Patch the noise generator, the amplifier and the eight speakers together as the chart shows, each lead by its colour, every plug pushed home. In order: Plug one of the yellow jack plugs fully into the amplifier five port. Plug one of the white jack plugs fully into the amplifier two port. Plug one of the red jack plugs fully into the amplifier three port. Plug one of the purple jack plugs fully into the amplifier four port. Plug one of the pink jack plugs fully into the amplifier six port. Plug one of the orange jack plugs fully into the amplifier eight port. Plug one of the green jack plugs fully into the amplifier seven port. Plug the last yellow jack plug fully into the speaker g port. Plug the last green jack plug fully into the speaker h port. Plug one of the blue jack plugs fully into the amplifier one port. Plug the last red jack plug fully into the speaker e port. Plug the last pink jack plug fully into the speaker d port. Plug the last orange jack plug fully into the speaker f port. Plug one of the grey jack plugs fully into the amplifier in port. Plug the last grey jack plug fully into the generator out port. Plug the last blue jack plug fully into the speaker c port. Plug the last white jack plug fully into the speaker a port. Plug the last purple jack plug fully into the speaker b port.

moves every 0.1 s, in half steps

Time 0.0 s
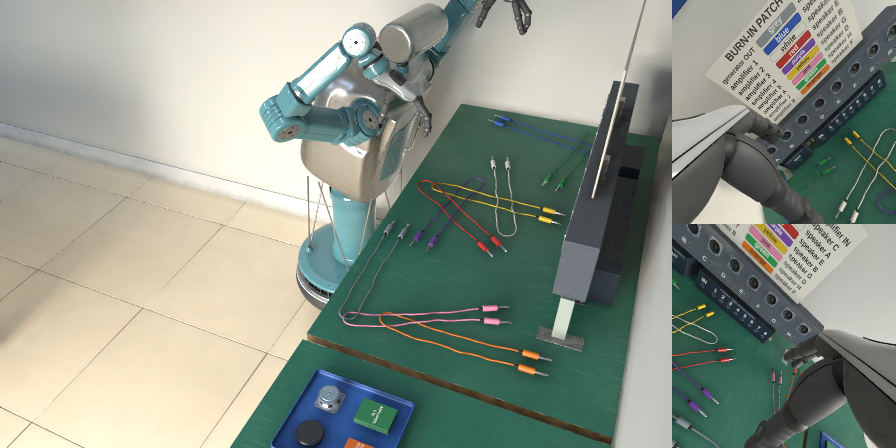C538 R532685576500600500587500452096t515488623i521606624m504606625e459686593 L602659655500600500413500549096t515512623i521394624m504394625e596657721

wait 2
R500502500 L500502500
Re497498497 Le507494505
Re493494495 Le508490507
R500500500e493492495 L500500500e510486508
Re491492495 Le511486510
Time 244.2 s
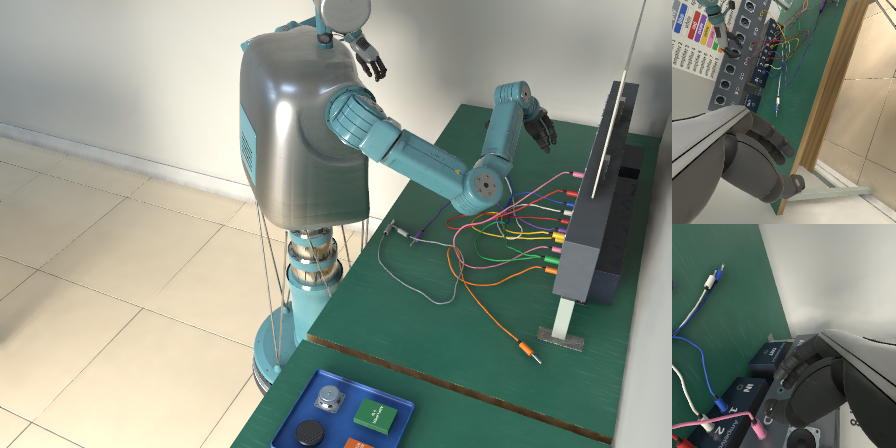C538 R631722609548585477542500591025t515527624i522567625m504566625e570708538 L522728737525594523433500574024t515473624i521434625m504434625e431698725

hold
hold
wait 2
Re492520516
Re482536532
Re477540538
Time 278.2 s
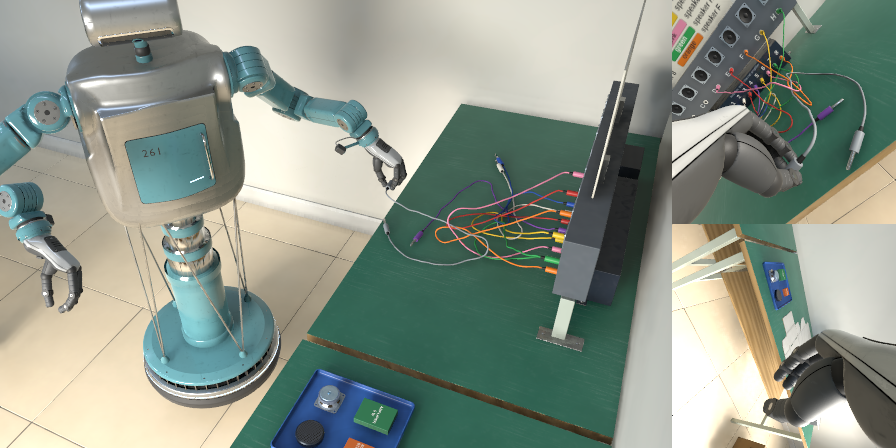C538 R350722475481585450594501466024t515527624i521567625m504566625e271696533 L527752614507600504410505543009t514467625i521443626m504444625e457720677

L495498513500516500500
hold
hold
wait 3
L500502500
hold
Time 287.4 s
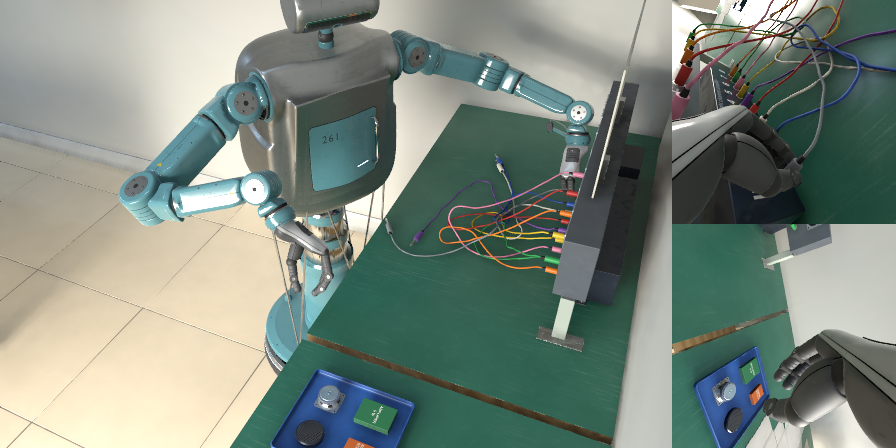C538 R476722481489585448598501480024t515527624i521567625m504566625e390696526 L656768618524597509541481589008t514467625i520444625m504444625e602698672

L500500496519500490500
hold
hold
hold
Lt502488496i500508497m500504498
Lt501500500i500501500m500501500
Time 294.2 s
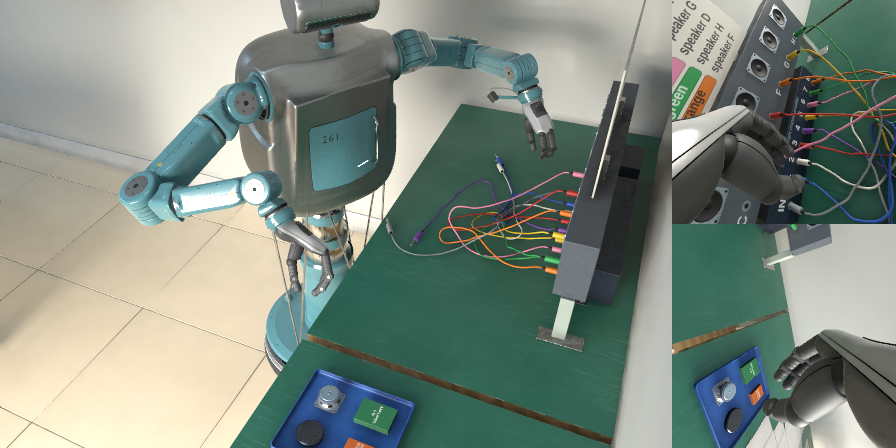C538 R476722481489585448598501480024t515527624i521567625m504566625e390696526 L625728610512599505460500591025t515473624i521433625m504434625e585694697

L476494472489452524500
L481498478491462518500
L487500484491474512500
L495500492496486505500
hold
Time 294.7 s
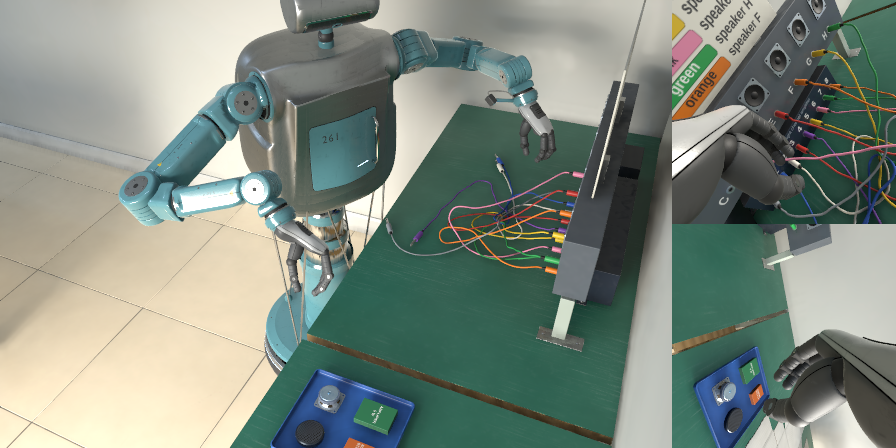C538 R476722481489585448598501480024t515527624i521567625m504566625e390696526 L621728606500600500438500579025t515473624i521433625m504434625e588694694

L500500500
hold
hold
B499498500
B495493498
B489485496
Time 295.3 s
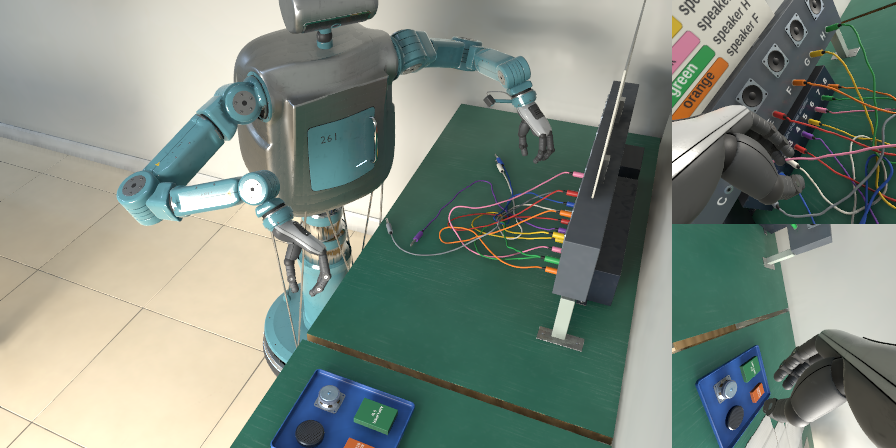C538 R475722481488585448598501480024t515527624i521567625m504566625e388696526 L620728606500600501438500579025t515473624i521433625m504434625e587694694

B483477495
L496498500498500499500 B478469494
L498498499 B474463492
L498498499500500500500 B470457490
B466453489
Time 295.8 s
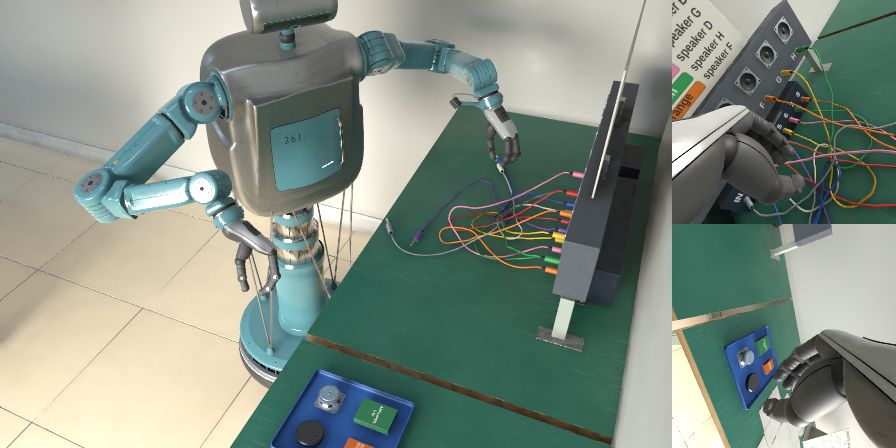C538 R445722483487585448597501477024t515527624i521567625m504566625e364696530 L595728603500600500441500580025t515473624i521433625m504434625e567694692

B463449489
B462447488
B461445488
B460445488
B460445488
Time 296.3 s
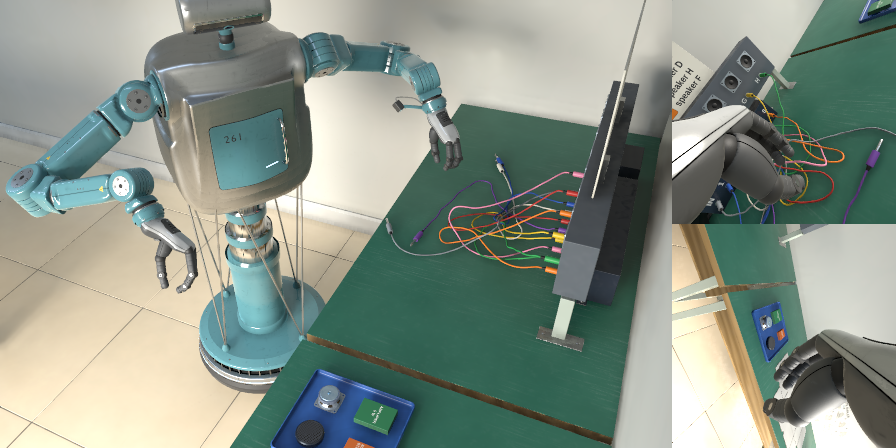C538 R402722487485585449596501472024t515527624i521567625m504566625e324696538 L557728601500600500444500583025t515473624i521433625m504434625e534694691

B462447488
B464450488
B467455489
B471460491
B476465493
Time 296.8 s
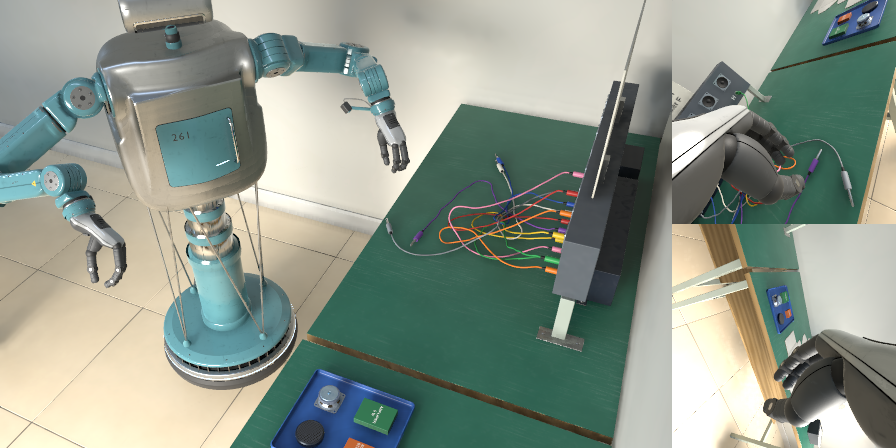C538 R366722493483585450595500469024t515527624i521567625m504566625e288696547 L525727600500600500448500585025t515473624i521433625m504434625e505694691

B480471494
B485479495
B490487497
hold
hold
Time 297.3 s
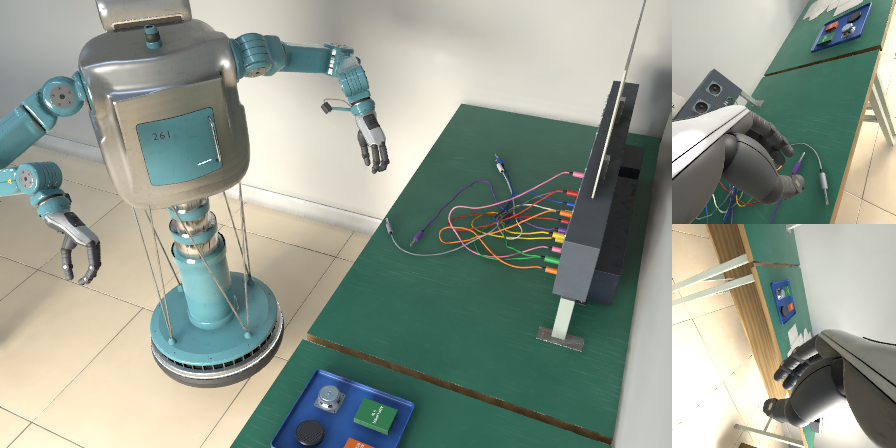C538 R354722495482585450595500467024t515527624i521567625m504566625e274696551 L514728600500600500449500586025t515473624i521433625m504434625e493694692

hold
hold
hold
hold
hold
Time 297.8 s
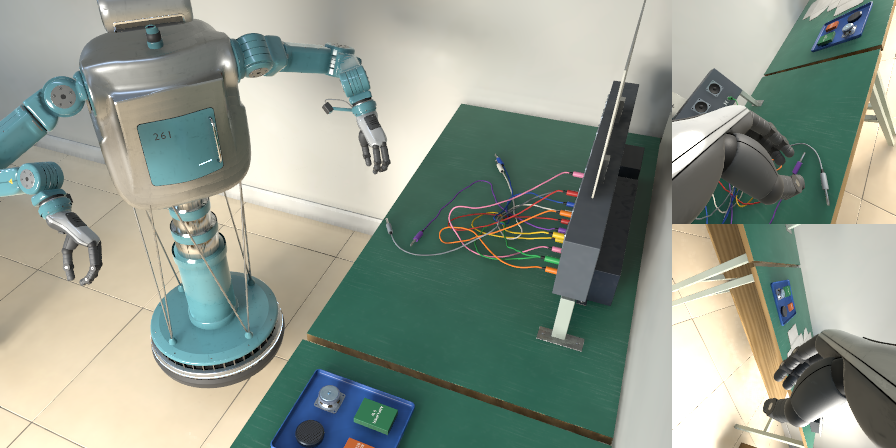C538 R354722495482585450595501467024t515527624i521567625m504566625e275696551 L515728600500600500449500586025t515473624i521433625m504434625e493694692

L503508499500490500500
L505518498501480498500
L508530495499466497500
L514538492500454496500
L514546490501446496500
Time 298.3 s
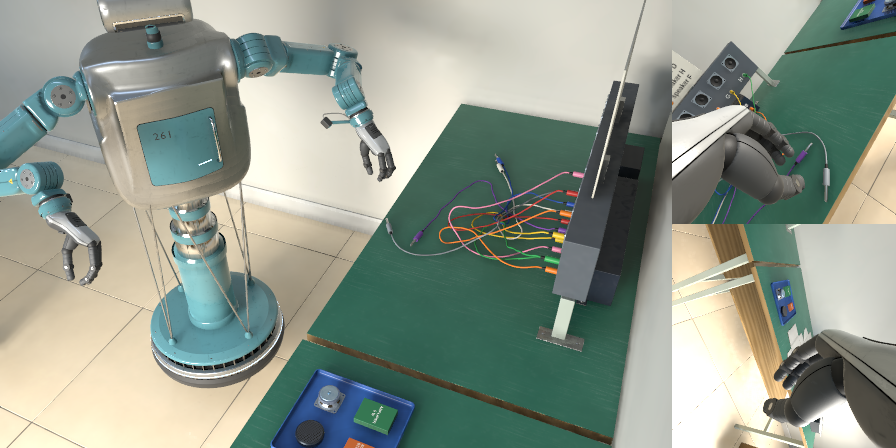C538 R354722495482585450595501467024t515527624i521567625m504566625e275696551 L517735599502600501427501568025t515473624i521433625m504434625e495694689

L515548488501444496500
L514544490501448498500
L512538492501456498500e540462449
L512536496501458498500e531480452
L516538497501456496500e506540455
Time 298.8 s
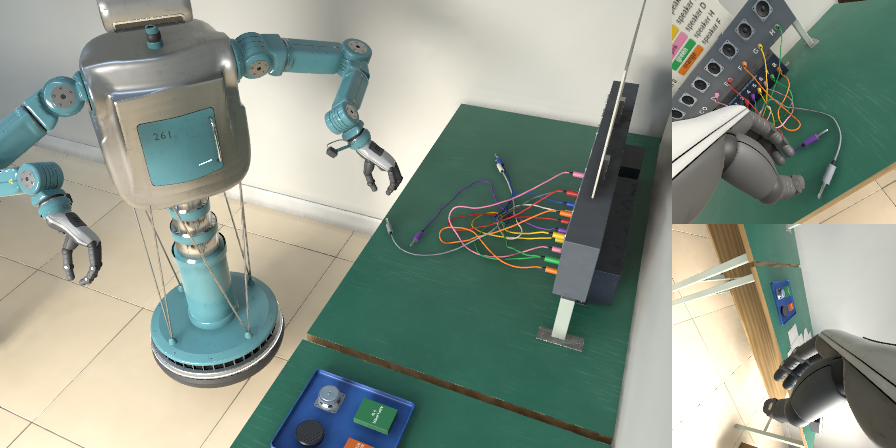C538 R354722495482585450595501467024t515527624i521567625m504566625e275696551 L521745597504600503405503531025t515473624i521433625m504434625e505687677

L513542494501452496500
L510550489503452499500
L510558489503452499500
L507560492503464499500
L503556497501480498500
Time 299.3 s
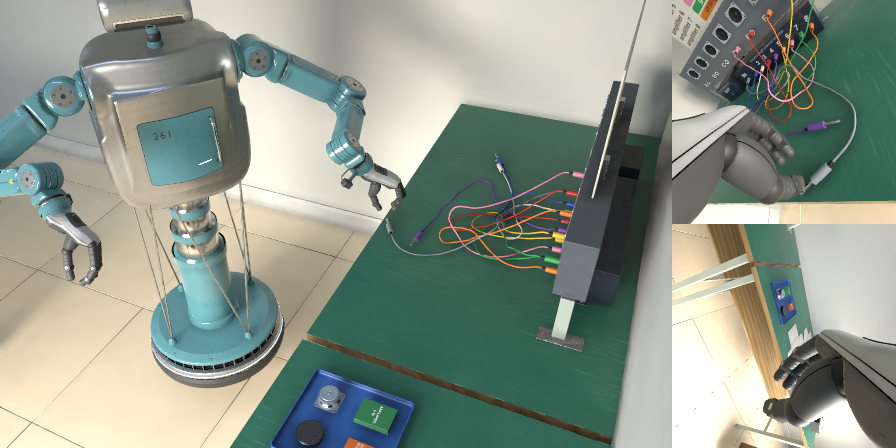C538 R354722495482585450595501467024t515527624i521567625m504566625e275696551 L524759595504600506400504493025t515473624i521433625m504434625e499709664

L502540501
hold
L500504500500500500500
L500500500
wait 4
L503500499
hold
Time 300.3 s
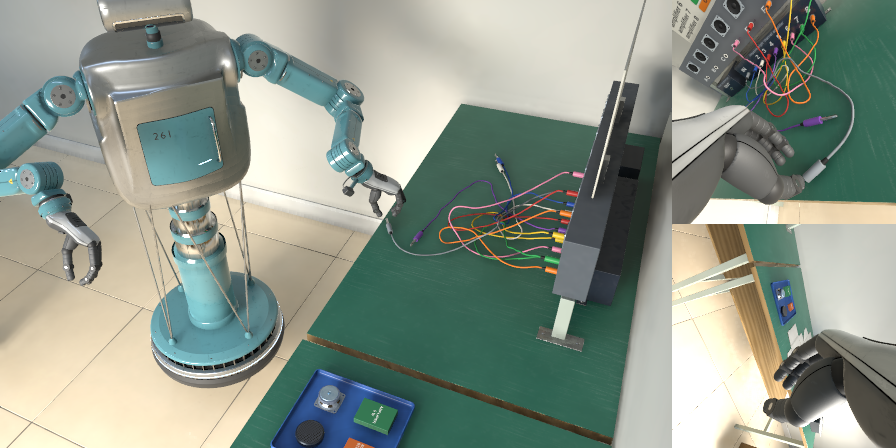C538 R354722495482585450595501467024t515527624i521567625m504566625e275695551 L524763595504600506400505491025t515473624i521433625m504434625e497712663

hold
hold
Le493512502
Le474534501
Le456552498
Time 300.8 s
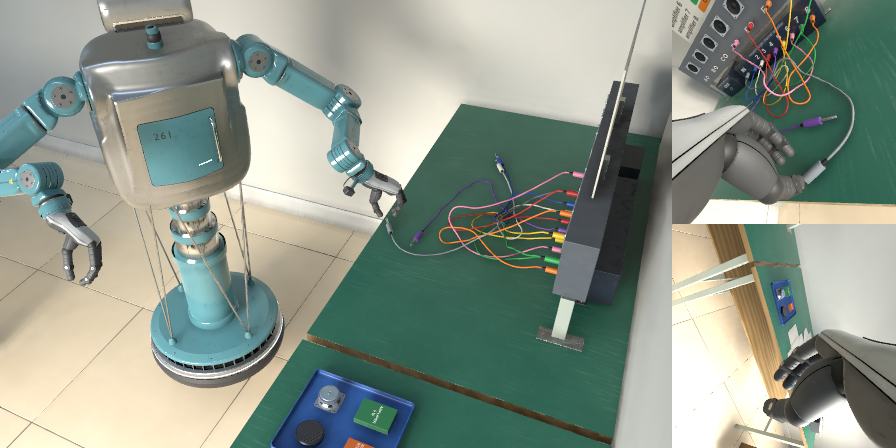C538 R354722495482585450595501467024t515527624i521567625m504566625e275696551 L524763595504600506400504491025t515473624i521433625m504434625e495715663

Le447558493
Le444558490
Le442554485
Le439550480
Le439546475
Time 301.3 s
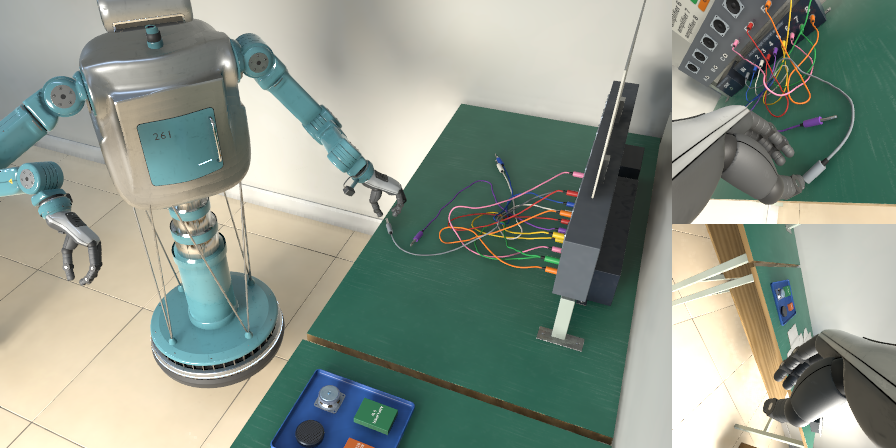C538 R354722495482585450595501467024t515527624i521567625m504566625e275696551 L524763595504600506400504491025t515473624i521433625m504434625e480730660

Le458530480
hold
hold
L500502500
L501516496501498498500
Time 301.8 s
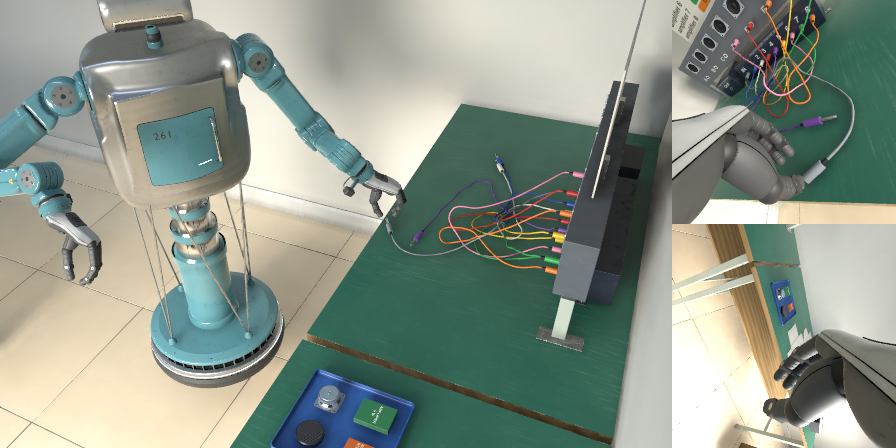C538 R354722495482585450595501467024t515527624i521567625m504566625e275696551 L524763595504600506400505491025t515473624i521433625m504434625e475733657

L505530491501496498500
L508538490500494500500
L506540489
L503534493500498500500
L501524496500498500500
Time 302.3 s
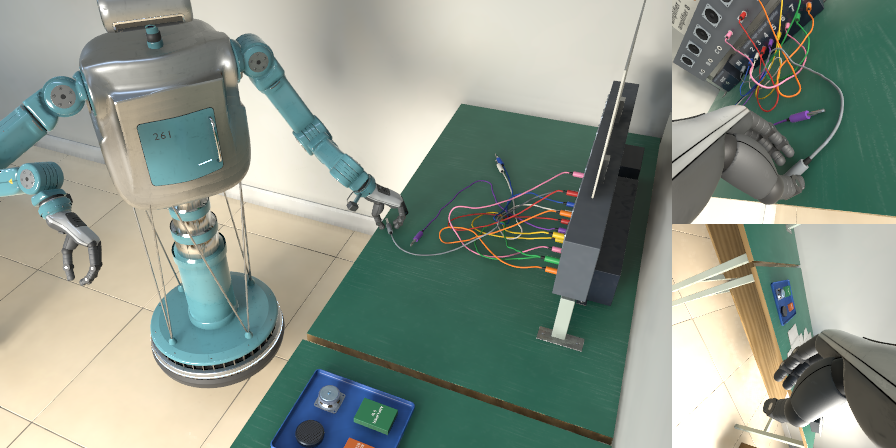C538 R354722495482585450595501467024t515527624i521567625m504566625e275696551 L526772593504600507401505488025t515473624i521433625m504434625e473735655

L502518501
L500516500
L500512500
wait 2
Lt501500501
hold
